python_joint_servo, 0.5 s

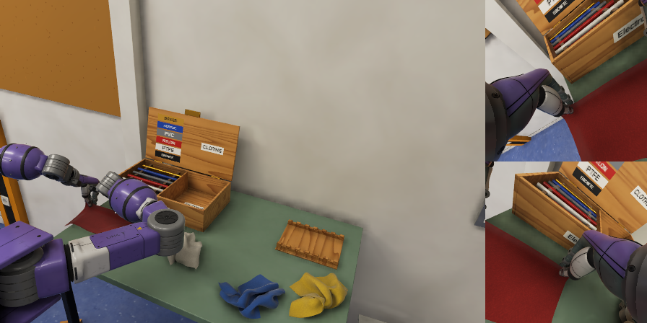R joints 118 35 -87 111 50 -82 77, 558 -61 28, 0 0 -100, 100 1 0, 0, tips 15 36 125, 21 49 125, 3 51 126, -13 47 122. L joints 127 48 -99 115 54 -71 76, 556 141 28, 0 0 -100, -100 -1 0, 0, tips 16 -37 126, 22 -52 126, 4 -51 126, -13 -47 122. Torso joints 330. Base. Camera -208 -775 787, 82 34 -46, 41 -91 6
right.servo_j([2.051, 0.614, -1.525, 1.934, 0.868, -1.428, 1.348])
right.gripper.move(0.000)
right.move_thumb(0.015, 0.036, 0.125)
right.move_index(0.021, 0.049, 0.125)
right.move_middle(0.003, 0.051, 0.126)
right.move_ring(-0.013, 0.047, 0.122)
left.servo_j([2.218, 0.842, -1.727, 2.010, 0.945, -1.246, 1.318])
left.gripper.move(0.000)
left.move_thumb(0.016, -0.037, 0.126)
left.move_index(0.022, -0.052, 0.126)
left.move_middle(0.004, -0.051, 0.126)
left.move_ring(-0.013, -0.047, 0.122)
torso.move(0.330)
base.move(0.000, 0.000, 0.000)

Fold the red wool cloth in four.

right.gripper.move(0.026)
right.move_thumb(0.015, 0.027, 0.124)
right.move_index(0.021, 0.068, 0.125)
right.move_middle(0.004, 0.067, 0.125)
right.move_ring(-0.012, 0.064, 0.121)
left.gripper.move(0.025)
left.move_thumb(0.015, -0.027, 0.124)
left.move_index(0.021, -0.067, 0.125)
left.move_middle(0.004, -0.067, 0.125)
left.move_ring(-0.012, -0.064, 0.121)
